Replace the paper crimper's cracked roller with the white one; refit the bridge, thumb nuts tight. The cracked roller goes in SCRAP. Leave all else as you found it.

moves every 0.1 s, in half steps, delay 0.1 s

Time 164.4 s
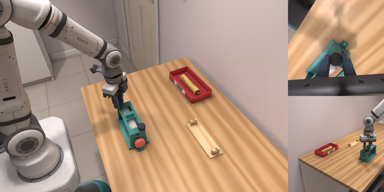C543 R464666417500600500549500587026e410543376

R500500500500624500500
R500500500500624500500
R500500500500624500500
R500500500502600501500
R500500500502554501500
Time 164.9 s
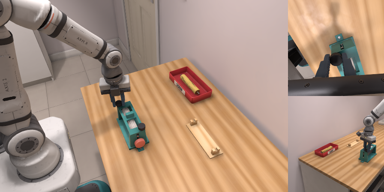C543 R464666417501600500600499499026e410543376

hold
hold
hold
R500498500500500500510
R500498500500500500507
hold
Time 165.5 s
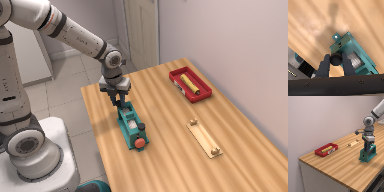C543 R464666417501600501597499475026e410543376

hold
R500500500500474500500
R500500500500428500500
R500500500500392500500
R500500500500378500500
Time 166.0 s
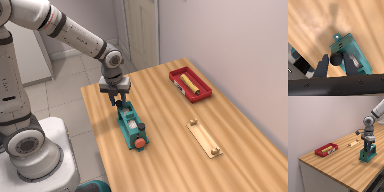C543 R464665417501600501600499496033e410543376

R500500500500376500500
R500500500498376499500
R500500500498376499500
R500500500500376500500
R500500500500376500500
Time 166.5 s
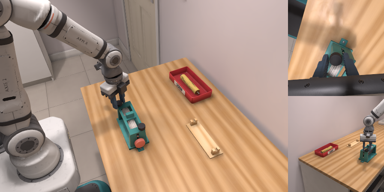C543 R464665417501600500552499585033e410543376

R500500500500374500500
R498500499500374500500
R500500500500376500500
R500500500500376500500
R500500500501376498500
